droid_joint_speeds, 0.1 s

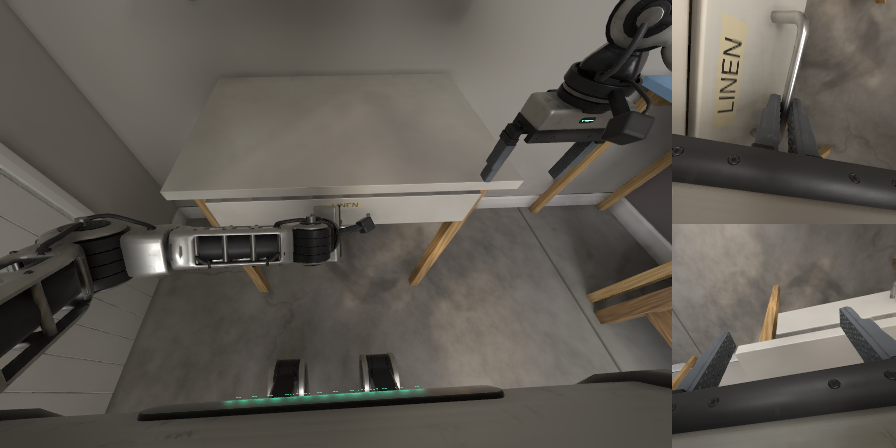R joints 79 70 -69 110 -90 102 -141, 401 -332 912, 0 0 -100, 0 100 0, 110. L joints 53 21 -94 103 10 -68 2, 448 -24 706, 65 -24 -72, -74 0 -67, 10. Torso joints 324. Base. Head -3 54. Camera 113 -3 1187, 58 -3 -81, -5 -100 0

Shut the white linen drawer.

[0.00, 0.00, 0.00, 0.00, 0.00, 0.00, 0.00, 0.00, 0.01, 0.00, 0.01, -0.02, 0.01, 0.02, -0.01, 1.00, 0.000, 0.000, 0.000, 0.00, 0.00, 0.00]
